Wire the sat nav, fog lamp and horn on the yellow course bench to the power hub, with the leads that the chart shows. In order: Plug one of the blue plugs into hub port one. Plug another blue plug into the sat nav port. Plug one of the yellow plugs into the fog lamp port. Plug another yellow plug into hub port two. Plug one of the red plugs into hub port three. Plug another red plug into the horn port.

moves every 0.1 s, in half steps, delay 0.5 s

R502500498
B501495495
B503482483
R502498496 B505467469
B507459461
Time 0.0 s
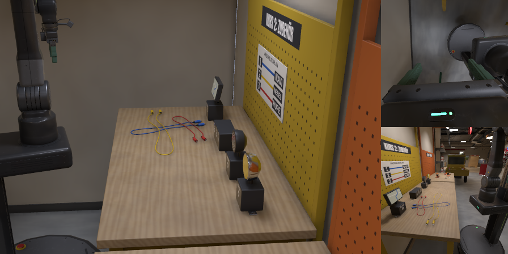C521 R347615754500600500535500406110e351523668

B507461463
B505472473
B502487487
hold
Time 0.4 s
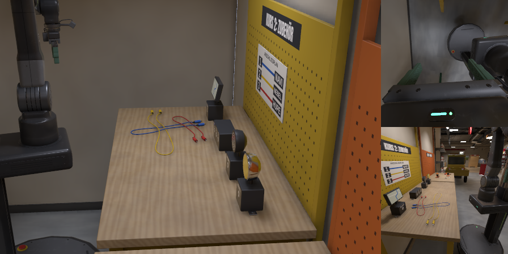C521 R352615750500600499532499405110e352523665

hold
hold
hold
hold
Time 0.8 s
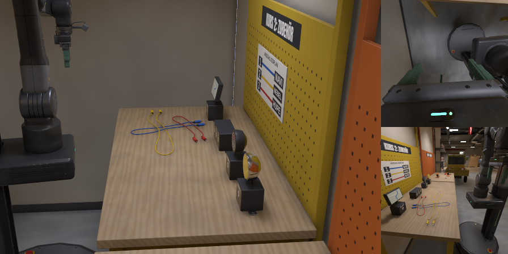C521 R368615733500600500522500403110e360523649

hold
hold
R520502497500500500460
R546506497500500500460
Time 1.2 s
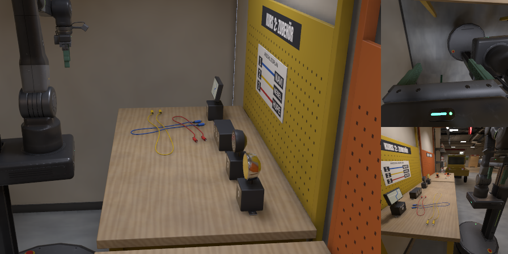C521 R367615734500600500522500403110e360523648

R580510495502498498460
R609514495502498494500
R627516492503498490460
R633516493503496488460
R633516493501494488474
